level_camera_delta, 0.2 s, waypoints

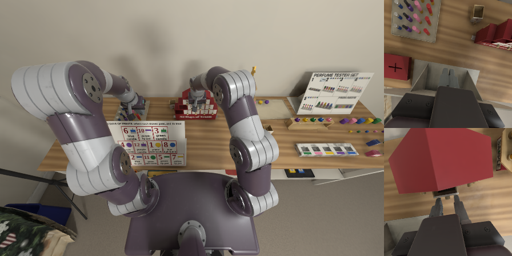R 29 590 543, 1 97 26, 100 -1 1, 30. L -269 529 446, 1 97 26, 100 -1 1, 4. Base. Head 0 57. Camera 789, 0 84 54, 100 0 0

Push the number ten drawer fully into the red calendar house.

R500500509500500500500 L500500500500500500503 B500500500
